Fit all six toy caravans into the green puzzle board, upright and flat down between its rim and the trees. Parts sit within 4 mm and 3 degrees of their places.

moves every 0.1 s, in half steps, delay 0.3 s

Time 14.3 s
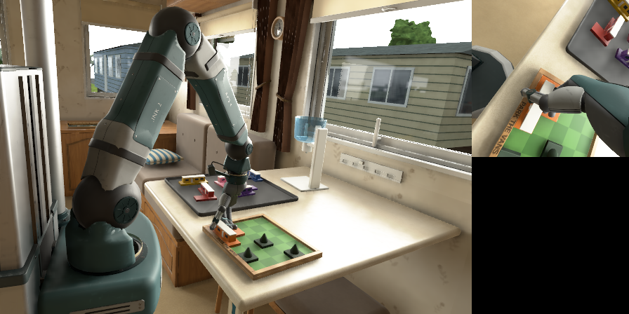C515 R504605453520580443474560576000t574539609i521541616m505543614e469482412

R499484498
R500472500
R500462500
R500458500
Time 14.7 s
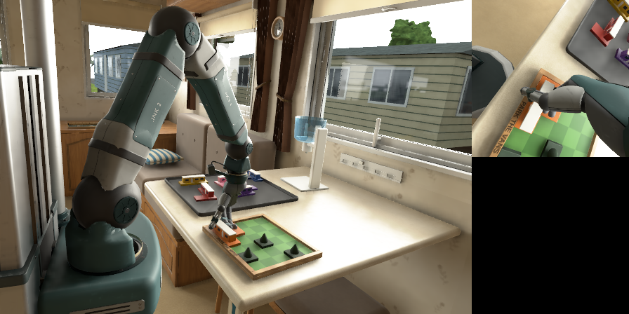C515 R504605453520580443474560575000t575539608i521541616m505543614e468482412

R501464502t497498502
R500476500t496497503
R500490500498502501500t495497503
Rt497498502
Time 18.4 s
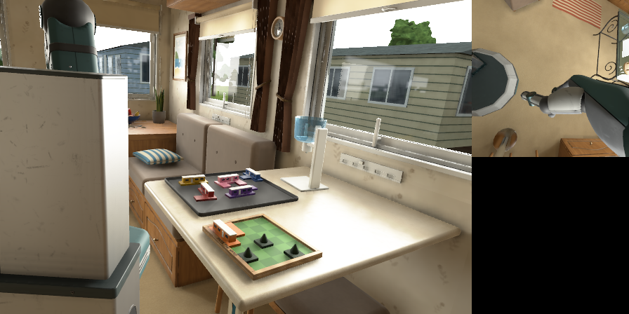C515 R383595469560580500420560500000t569536613i521541616m505543614e415479418

B500500551
B500500544
B500500538
B500500531
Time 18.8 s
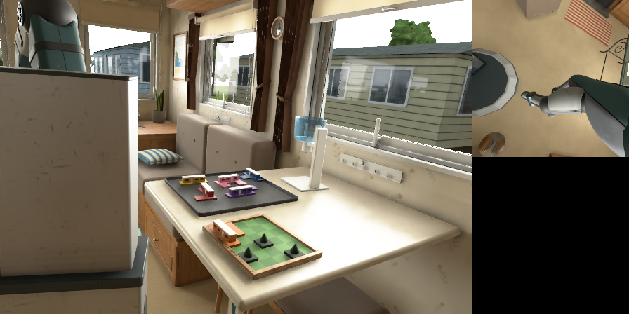C515 R367595459560580510422560486000t569536613i521541616m505543614e407479414

B500500525
B500500517
R503500501 B500500510
B502500501
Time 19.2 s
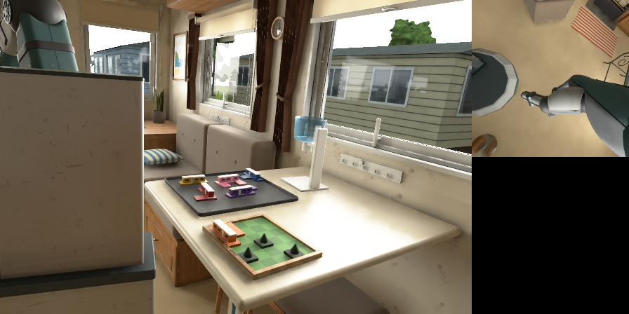C515 R359595452558580517424560477000t569536613i521541616m505543614e403479411

B510500490
B523499475
R499500504500502500500 B537499461
B548498450
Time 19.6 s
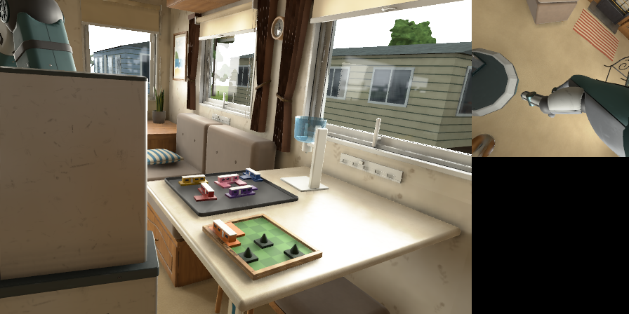C515 R357595451558580518424560476000t569536613i521541616m505543614e402479410

R501500504 B557497441
B562496433
B565496432
B563496435
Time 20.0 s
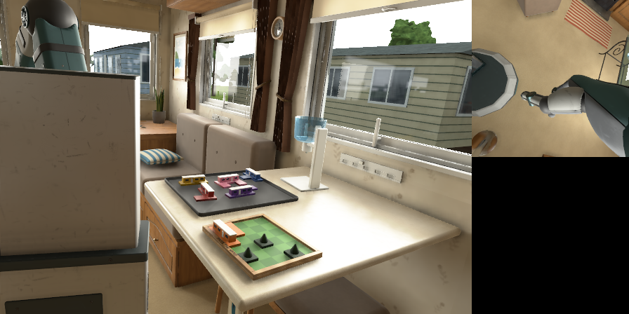C515 R362594474559580511422560486000t569536613i521541616m505543614e402479425

B559497440
B552497447
B542498457
B529499469
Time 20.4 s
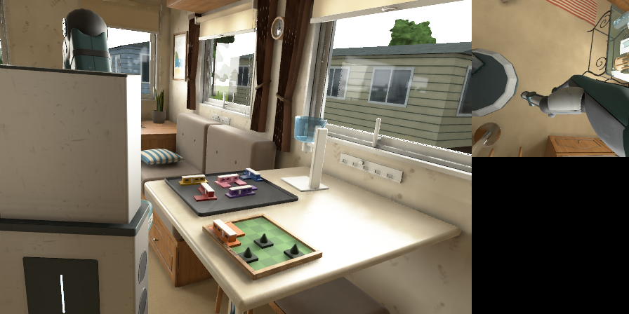C515 R376595512560580499420560501000t569536613i521541616m505543614e406479456

B515499485
R496498495
hold
R499500498
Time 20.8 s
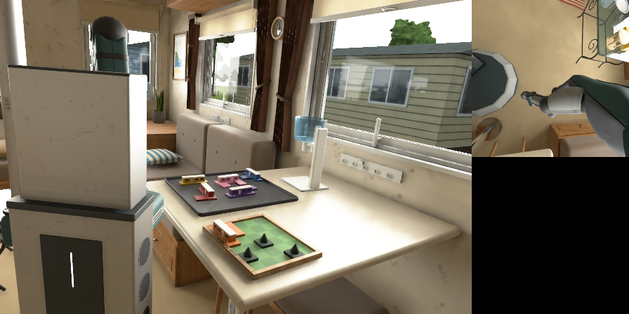C515 R388595533560580492421560510000t569536613i521541616m505543614e412479476

hold
hold
hold
R509498503
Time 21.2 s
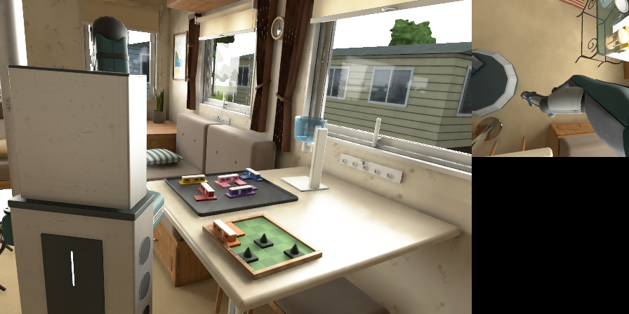C515 R388595533560580492421560510000t569536613i521541616m505543614e412479477

R522496510500498500500
R542494518500496500500
R559492527500494500500
R582494536500490500500
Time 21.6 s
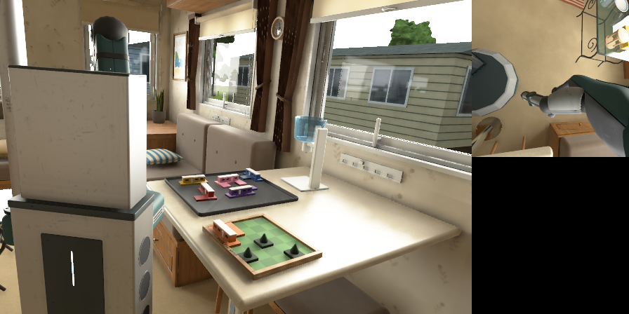C515 R389594534560580492421560510000t569536613i521541616m505543614e412479478

R599498543500488500500
R611500548500488500500
R616500550500486500500
R616500550500484500500
